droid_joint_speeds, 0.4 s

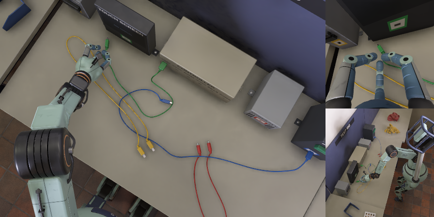R joints -38 48 104 38 -36 124, 554 360 55, 78 20 -60, -34 -67 -66, 11, tips 0 -15 143, 11 6 142, -11 6 142. Torso joints 290. Base. Camera 391 -10 1184, 10 6 -99, 54 -84 0

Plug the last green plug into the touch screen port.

[0.02, 0.07, 0.10, -0.30, -0.33, -1.57, 0.81, 0.000, -0.027, 0.014, 0.033, 0.020, 0.022, -0.033, 0.020, 0.022, 0.000, 0.000, 0.000, 0.000]
